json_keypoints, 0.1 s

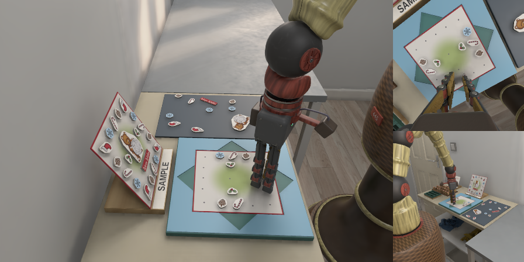R 542 282 39, 0 1 -100, -46 -89 -1, 22. Camera 655 709 495, 6 -78 -63, -100 -8 0
{"arm": {"points": [542.7, 280.9, 158.5, 552.2, 300.6, 38.7, 532.7, 263.2, 38.4]}}

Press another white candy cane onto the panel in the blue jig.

{"arm": {"points": [541.8, 279.5, 155.2, 551.6, 299.8, 35.4, 532.1, 262.3, 35.0]}}
